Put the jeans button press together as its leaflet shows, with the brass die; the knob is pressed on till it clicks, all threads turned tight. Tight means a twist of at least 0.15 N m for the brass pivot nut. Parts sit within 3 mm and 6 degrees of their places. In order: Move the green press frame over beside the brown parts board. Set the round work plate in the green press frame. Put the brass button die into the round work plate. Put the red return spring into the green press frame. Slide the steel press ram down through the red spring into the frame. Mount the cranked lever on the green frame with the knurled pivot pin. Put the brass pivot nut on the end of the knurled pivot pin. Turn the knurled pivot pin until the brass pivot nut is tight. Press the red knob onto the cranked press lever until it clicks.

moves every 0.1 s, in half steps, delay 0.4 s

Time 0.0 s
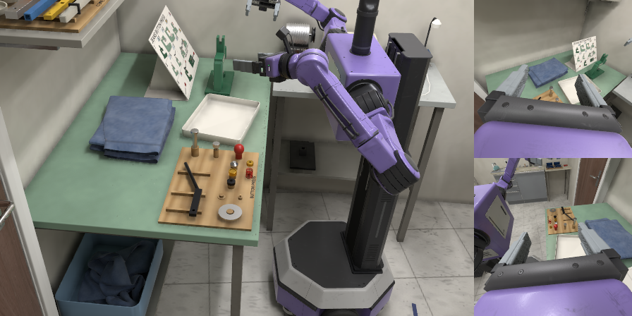C535 R527658705485530406401488512094e608683765 L510644572427523565568511572094e604683497

hold
B504500499
B514500495
B527500491
B540499486
B551499482
B559499480
B563499480
B565499478
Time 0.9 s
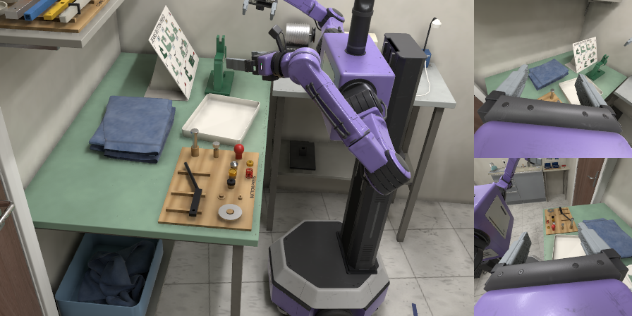C535 R519658706482530406402488515094e601683765 L500644574429523566570511571094e591683497

B563499478
B558499480
B549499483
B538499487
B525500492
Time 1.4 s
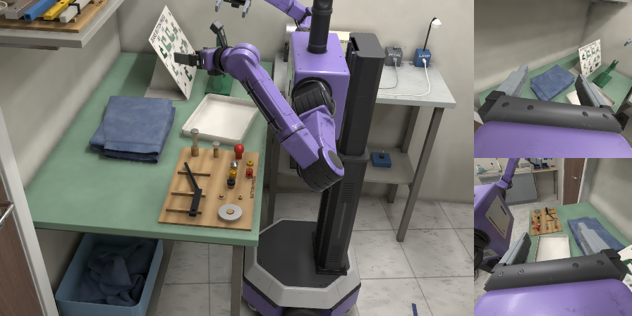C535 R492658714475530408403488522094e579683766 L463644583434523572575511565094e549683500

B512500497
hold
hold
hold
hold
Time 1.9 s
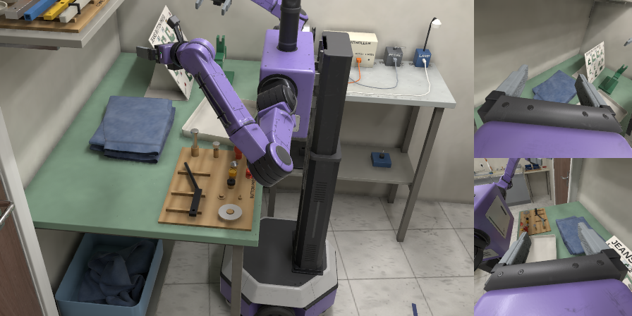C535 R477658719472530409404488526094e567683767 L442644590437524574578510562094e526683503

hold
hold
hold
R483496489497500505465 L503508507500502500464
R464494475492502509500 L503516517498502499500
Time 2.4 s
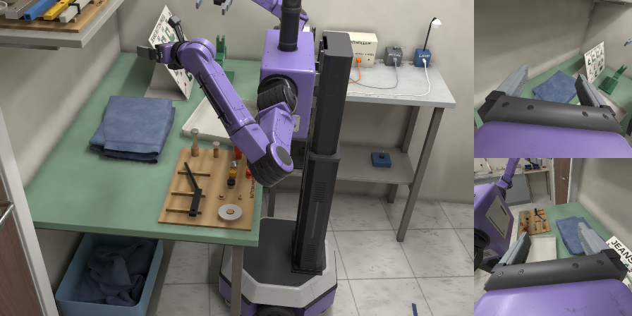C535 R478658719471530409404488526094e567683767 L443644590437523574578511562094e526683503

R431492458484506516500 L504530529494504498500
R412490445481510521500 L505538539491506499500
R393492437479516527500 L506550548484508499500
R383496433480522530500 L509558554478510500500
R378502437481528531500 L510566557476512500500
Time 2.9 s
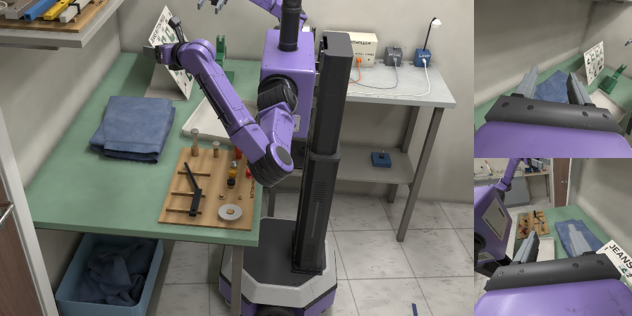C535 R473657715469524408405485528059e564682768 L444646592438524575578511561058e526683503

R382506442483532532500 L510568557474514502500
R388510448487536530500 L511568556473516504500
R396514454491540528500 L511568556473518504500
R406520461494542523500 L509568554474518506500
R414522466497544519500 L509568552477518506500
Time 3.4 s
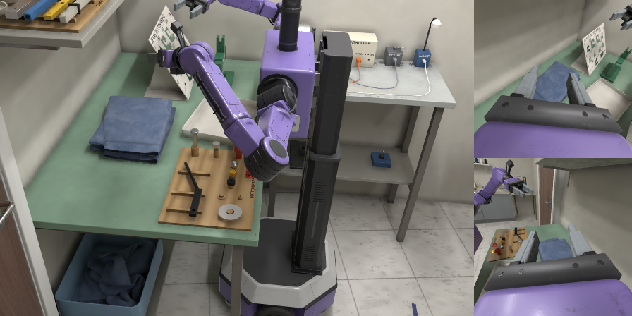C535 R449656701453503412415471544059e552679770 L445659604444536575583520553058e522678503

R430524475500540514500 L509562547480518508500
R444524479503538509500 L510554543483518508500
R454526483506536506500 L508552542486516507500
R457528485506538502500 L507556546486518510500
R459530489508542498500 L510566553488522511500
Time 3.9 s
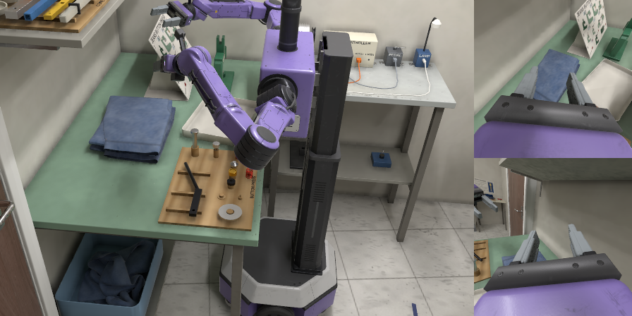C535 R429660692431489429437461567059e541677770 L447674615452548574588531536058e515670505

R467528492511544495500 L511568558488526514500
R477530494514544490500 L513570559489526512500
R493528496514540483500 L515568561494526513500
R507524497516536477500 L515566563497526512500
R523520498516530472500 L517564564498528513500
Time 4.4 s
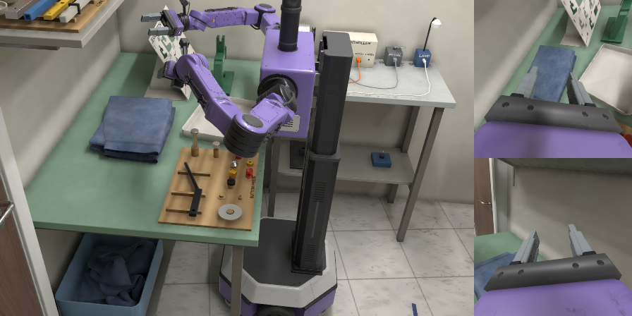C535 R419666689413491451459456580059e531682768 L449687626460553575589541519058e507664509

R534514499520524467500 L518562566499528512500
R551504503522516464500 L519558568502526511500
R564492505523510462500 L522554571506524509500
R579478515523502462500 L526548576507522507500
R587466525523496462500 L529544578508522506500
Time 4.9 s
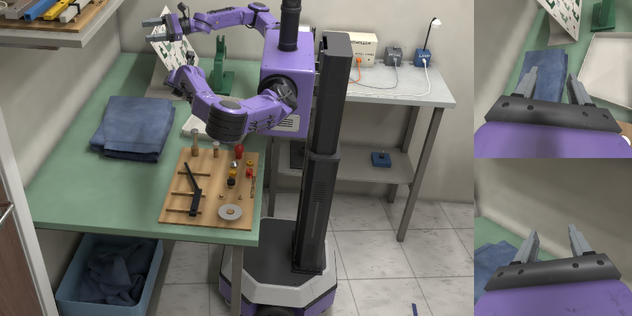C535 R421671688404510475473451583059e526678767 L452702640471552580587550499058e494659517

R590458539524492465500 L531538579509520501500
R587456554522488467500 L533534580510518500500
R578458570520486470500 L534528581511514495500
R567464586519484472500 L533522583510512492500
R557476601519484472500 L535516584508510488500
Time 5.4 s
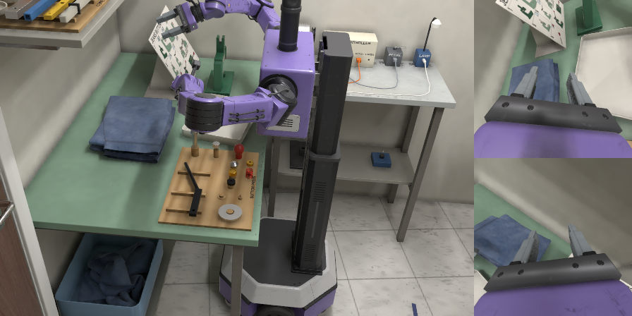C535 R437666692410540481460445574059e532671768 L457712656483548586583555486058e480662530

R550488616517482471500 L535512584507506486500
R543506626517482468500 L538508583507504483500e466566569
R538520630514480468500 L538504583506500480500e471564567
R535536627512478467500 L538500583506500477500e476556571
R536550626510478468500 L538496583504498476500e481548579
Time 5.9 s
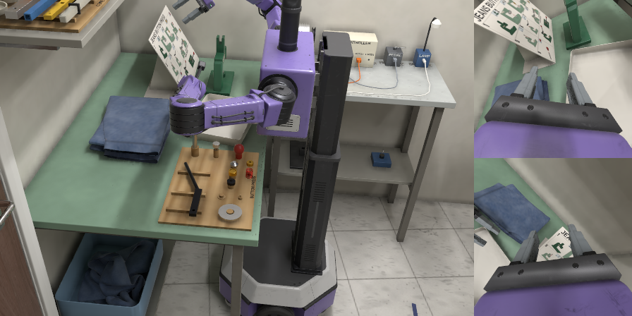C535 R452660711423561480441445559059e546673770 L465718675494543590584550481058e469674544

R538562622508476467500 L538494583504496473500e485544579
R543568618505476467500 L538492583500494471500
R548574612502476468500 L536490582499492470500
R554580606500476468500 L537490581499492470500
R561584599495474468500e526506494 L536490580497490469500
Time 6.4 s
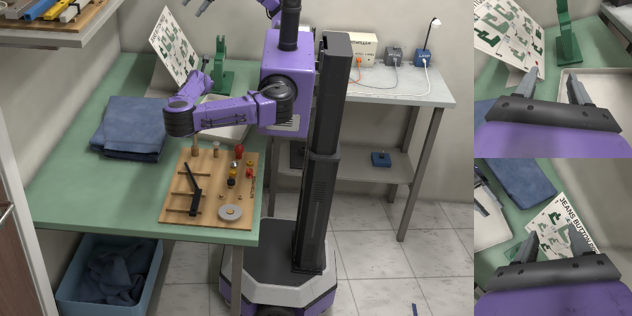C535 R460668738444579474420457543059e554677770 L473718693501540592592536483058e463685560

R567586594492474468500 L534492578496490471500
R573588585489474471500 L529494575496492473500
R577588576487476472500e529494493 L525498567496492478500e507512551
R574582562488480475500 L518500558496494481500e513518562
R568574546487484479500 L512502549497496486500e513514552
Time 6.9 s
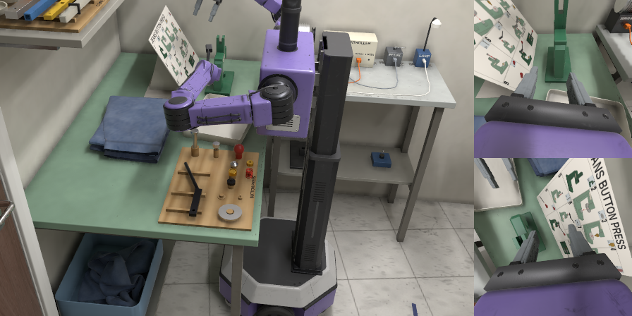C535 R472684760470588464406478525059e559679769 L481716711506541591598514488058e462690579

R553566526490488483500 L509506537498498492500
R538560509491492489500 L505506528
R522554496496494492500
R512544489 L501502506
R506526492
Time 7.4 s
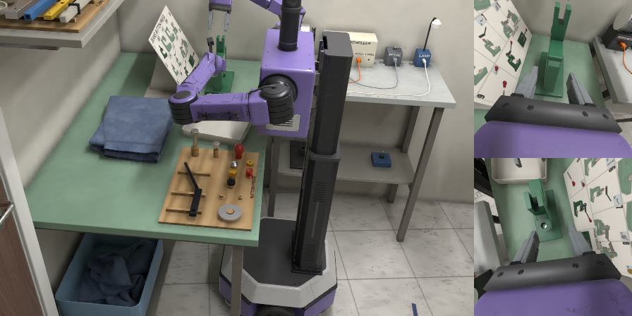C535 R486701773491587452401496511059e565679768 L485717724508542590600501491058e465693592

L498500499498500499500
hold
hold
hold
hold
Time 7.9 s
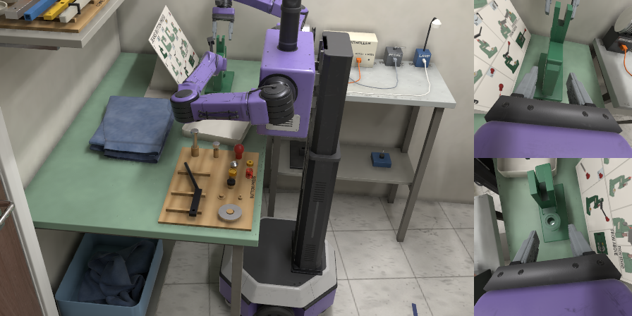C535 R490710772496587450400500509059e568679767 L486718726508542590600500491058e465694594

hold
R500512490 L502506511
R499524480 L505512525502500501500
R499538473 L506520538
R499544470 L506522545
R499546470497502501500 L505522547
R499546470 L506522545
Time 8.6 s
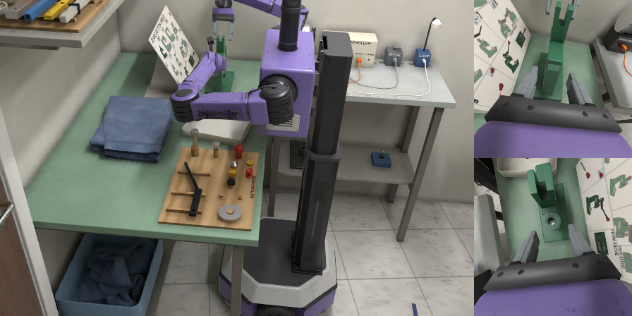C535 R489711771496587451400500509059e568680767 L486718727508543590600500491058e466694596

R498540474 L505518539
R497532479 L505516532
R499520487 L503508521
L500504510
hold
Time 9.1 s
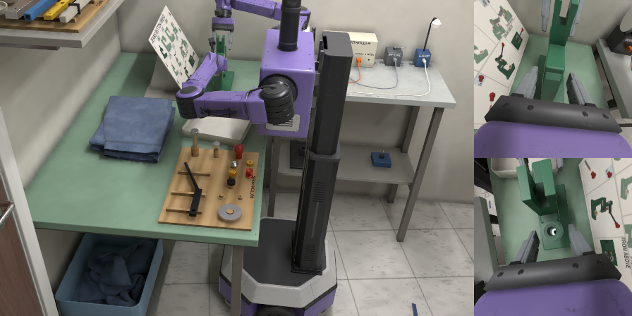C535 R489721765495586450400500509059e571682766 L487723737508542590600500491058e470696605

hold
R500500500502500501460 L498500499500500500460
R500500500500500500460 L498500499500500500460
R500500500500500500460 L500500500500500500460
R500504507501500498490 L500500500500500500490
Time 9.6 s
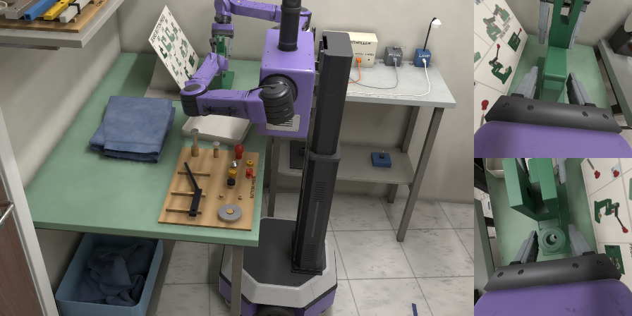C535 R489724762495586449400500509059e572683766 L487725740508542590600501491058e471696608

R500504507500500500490 L500500500500500500490
R500504507500500500490 L500500500500500500490
hold
hold
hold
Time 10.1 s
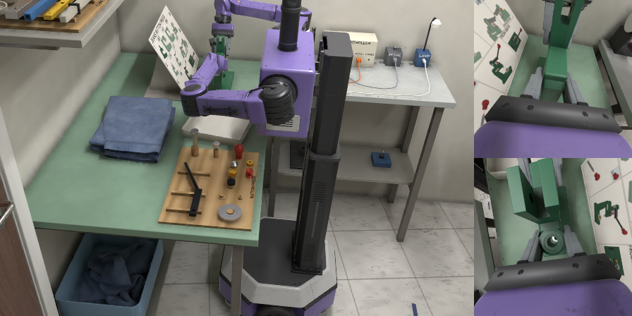C535 R489723762495586450400500509042e572683766 L487725740508542590600500491040e471696608

hold
R500488507 L501484498
R498470506 L499466497
R498448503 L499444494
R496424495502500501500 L496420488
R494402477 L497400469505498503500
R490392457503498502500 L493382447505498503500
R483382440502496501500 L487382426506496502500
R474392427501496503500 L479392413506496502500
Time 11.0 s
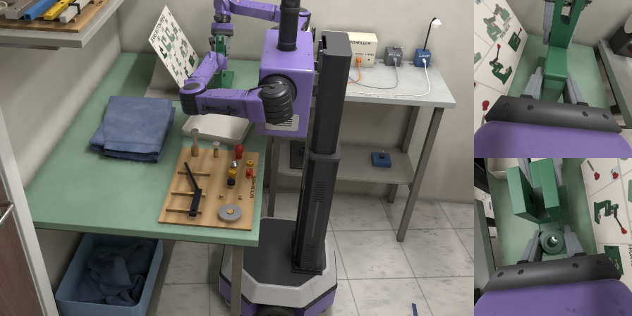C535 R488721763497586449400501509042e571682766 L486722742509544589600499491040e470693607

R469410417501496503500 L474412403506494502500
R470426409501496503500 L473428397505494503500
R471440408501494503500 L474440396
R471448403 L475448391503496502500
R470452395502494501500 L474454386503496502500
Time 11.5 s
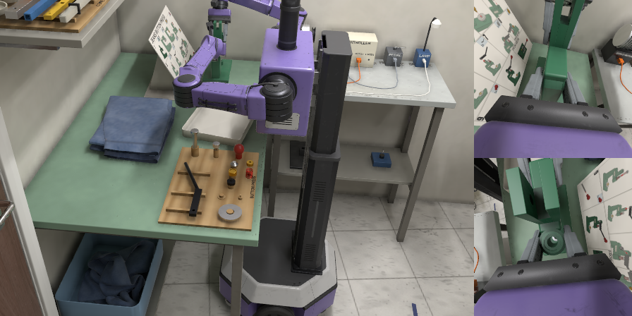C535 R484703752498587450400501506042e564681768 L483703731506543590600499494041e465683596

R470456391 L473456380
R473460390 L475460379503496502500
R474464393499498502500 L476464382e510504386
R475466394499496502500 L476468385e517506389
R475466394 L476470385503498502500e526506387
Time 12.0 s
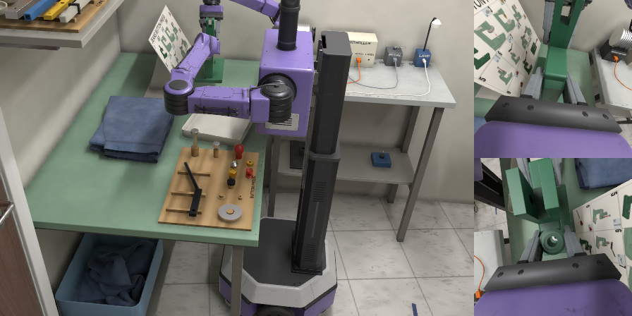C535 R477694731499586450400501503042e553678770 L477695710502543590600499498041e461679574

R475464394e421478492 L475470384503498502500e534496385
R476466392e419482488 L477472383
R479466392502498501500e412484484 L479472384
R480466394e409480477 L479472384
R480466394e411476471 L479472384
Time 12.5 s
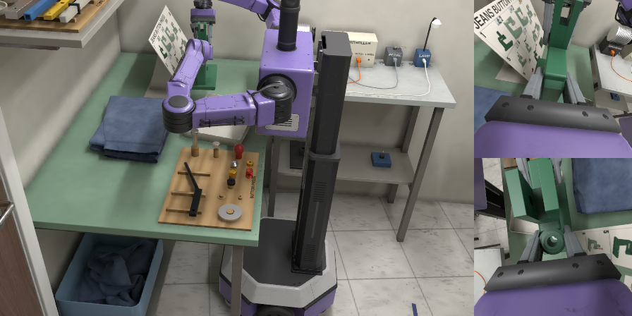C535 R470691708500586449400500501042e539674769 L470691686501543590600499499041e466680550

R478466393 L479472384
R481466393 L479472384
R481466393 L479472384
R481466393 L480474387
R481466396 L480474387501498503500
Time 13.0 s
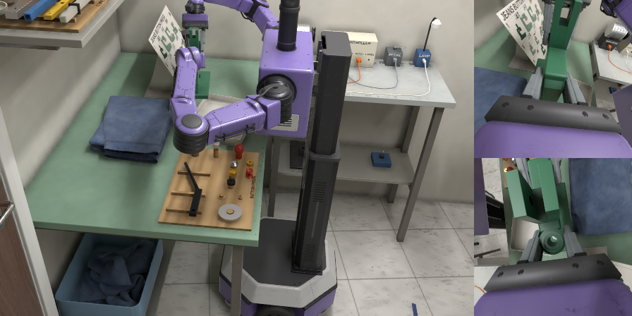C535 R465688684500587450400501500042e520670764 L465688661501542591600499500041e478682528

R480466394 L480474387
R481468393 L480476387
R481468393499498502500 L481476386
R482470394 L482478387501496503500
R481470396497498501500 L481480388
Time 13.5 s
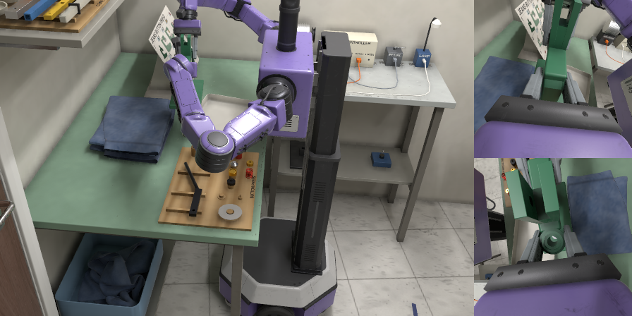C535 R459685660500587451400500500042e501664751 L459684637501542591600499499041e496682513

R481474396497498501500 L481482388501496503500
R480474394497496501500 L481484388501496503500
R480478397 L480486390501494503500
R481480403497494501500 L484488395501494503500
R483484411 L485492405499494502500
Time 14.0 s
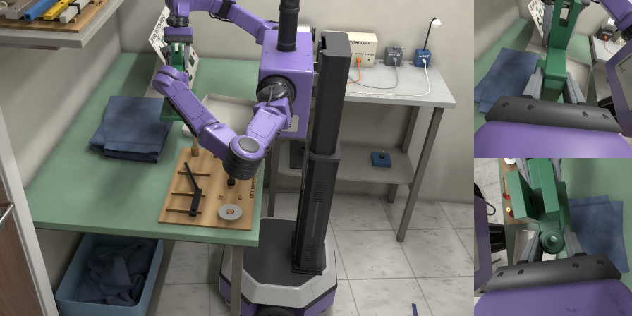C535 R454683635501587451400501499042e487659733 L455682613500542591600499501041e514679505

R480488426 L482498420
R475496440 L474504432501500503500
R464506442499504502500 L462514435501502503500
R456514436499506502500 L451524430501506503500
R456520426497508501500 L448530419501506503500
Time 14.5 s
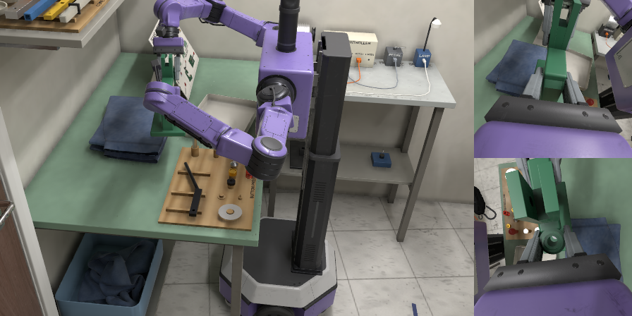C535 R448683612503587451400501496042e480657713 L450683590497542591600499504041e525677503

R460520417497506501500 L454530411501504503500
R474520410496504502500 L470530405
R487522412 L485530405498500503500
R499534422497504501500 L496544417498502503500
R503550439497504501500 L497558433499502502500
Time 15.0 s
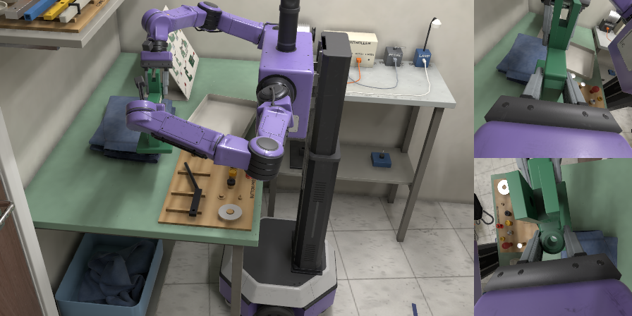C535 R439690597501587451400501500042e477660695 L439690574501541591600499499041e520679503

R497566464497506501500 L489576459499504502500
R488572485497508501500 L482582480499506502500
R486564503497508501500 L479574498499506502500
R489550509497506501500e498520503 L482560505497506501500e461528515
R497534512497506501500e495526504 L491542506497504501500
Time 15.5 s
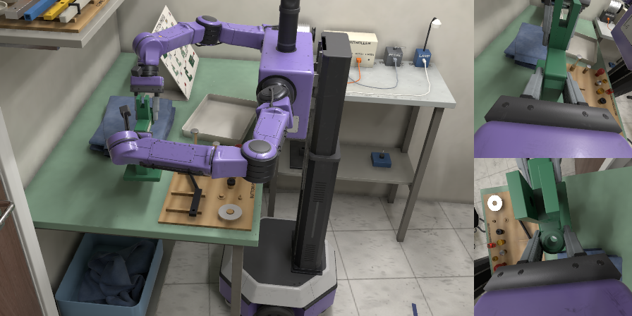C535 R435703577499587451400500503042e479667676 L435703555503541591600500497041e517681504

R502520511 L498530503
R504510508 L502518504
R504502508 L503510502499500502500
R506502509 L505506503
R504506512 L504508505
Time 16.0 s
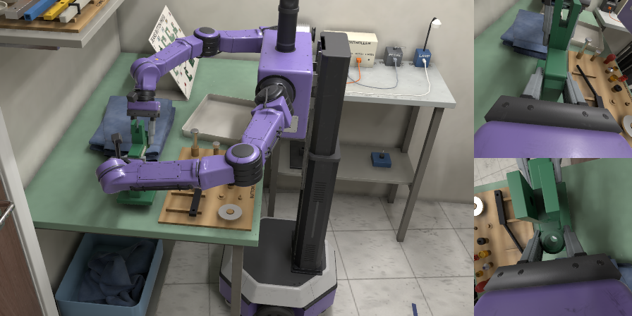C535 R431720576496587451400500508042e478675675 L429720554508541591600500492041e509686507

hold
R505504518500502500500 L505504511494500501500
hold
hold
hold
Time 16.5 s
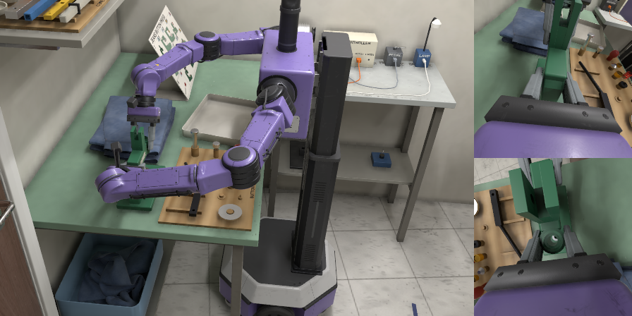C535 R431723575496586450400500508042e478677674 L429724552508540591600500492041e508687507

R502486511500500500500 L501488506500500500500 B500500500
hold
hold
hold
R504486508 L503488502
hold
